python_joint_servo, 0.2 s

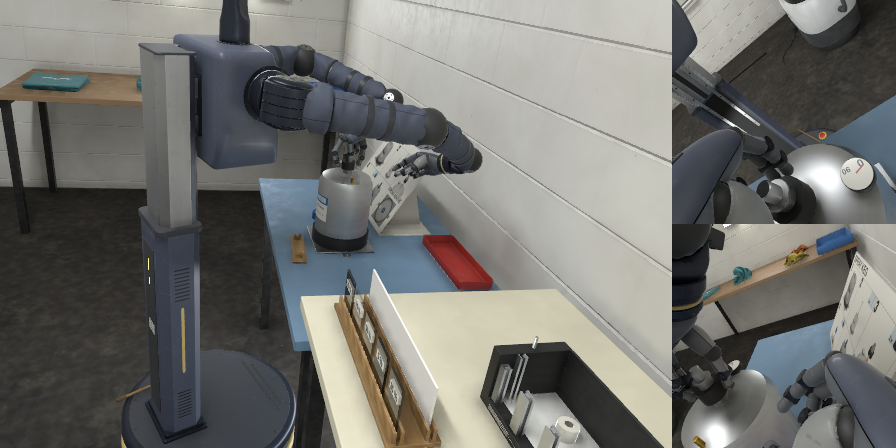R joints 84 25 -118 48 -3 76 138, 553 -82 991, -73 46 -50, 54 84 0, 16, tips 15 25 124, 16 68 126, 6 44 74, -10 40 66, -21 39 60. L joints 92 8 -105 73 122 -103 -135, 458 38 990, 0 0 -100, 95 -32 0, 49, tips 15 -15 124, 23 -79 126, 6 -79 125, -10 -43 59, -22 -40 54. Torso joints 748. Base. Camera -510 -1206 1502, 55 72 -42, 82 -56 10
right.servo_j([1.465, 0.428, -2.052, 0.836, -0.052, 1.330, 2.413])
right.gripper.move(0.016)
right.move_thumb(0.015, 0.025, 0.124)
right.move_index(0.016, 0.068, 0.126)
right.move_middle(0.006, 0.044, 0.074)
right.move_ring(-0.010, 0.040, 0.066)
right.move_little(-0.021, 0.039, 0.060)
left.servo_j([1.610, 0.141, -1.837, 1.270, 2.138, -1.798, -2.354])
left.gripper.move(0.049)
left.move_thumb(0.015, -0.015, 0.124)
left.move_index(0.023, -0.079, 0.126)
left.move_middle(0.006, -0.079, 0.125)
left.move_ring(-0.010, -0.043, 0.059)
left.move_little(-0.022, -0.040, 0.054)
torso.move(0.748)
base.move(0.000, 0.000, 0.000)

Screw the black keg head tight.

right.servo_j([1.464, 0.428, -2.052, 0.835, -0.053, 1.330, 2.412])
right.gripper.move(0.015)
right.move_index(0.016, 0.067, 0.125)
right.move_little(-0.021, 0.039, 0.059)
left.servo_j([1.588, 0.260, -1.802, 1.320, 2.235, -1.623, -2.006])
left.gripper.move(0.050)
left.move_thumb(0.015, -0.014, 0.124)
left.move_index(0.023, -0.080, 0.126)
left.move_middle(0.006, -0.079, 0.126)
left.move_ring(-0.010, -0.040, 0.063)
left.move_little(-0.022, -0.040, 0.057)
torso.move(0.750)
